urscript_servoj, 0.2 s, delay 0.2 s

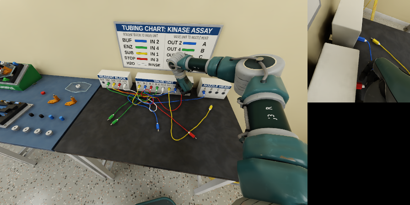R joints 100 37 -117 67 -90 89 -17, 643 -302 53, 33 11 -94, -61 -73 -30, 10, tips 16 30 106, 17 66 108, 7 43 71, -10 41 62, -22 40 56. Torso joints 655. Base. Head -12 46. Camera 134 -20 528, 68 -14 -72, -20 -98 0
servoj([1.7503, 0.6385, -2.0424, 1.1698, -1.5691, 1.5587, -0.2892])
rq_move(228)
set_thumb([0.016, 0.030, 0.106])
set_index([0.017, 0.066, 0.108])
set_middle([0.007, 0.043, 0.071])
set_ring([-0.010, 0.041, 0.062])
set_little([-0.022, 0.040, 0.056])
set_torso([0.655])
set_base([0.000, 0.000, 0.0000])
set_head([-0.2020, 0.8043])

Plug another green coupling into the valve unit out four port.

servoj([1.8478, 0.6225, -2.0348, 1.1560, -1.4143, 1.7629, 0.0435])
rq_move(230)
set_thumb([0.017, 0.030, 0.106])
set_index([0.017, 0.065, 0.107])
set_middle([0.007, 0.043, 0.074])
set_ring([-0.010, 0.041, 0.065])
set_little([-0.022, 0.040, 0.058])
set_torso([0.654])
set_base([0.000, 0.000, -0.0003])
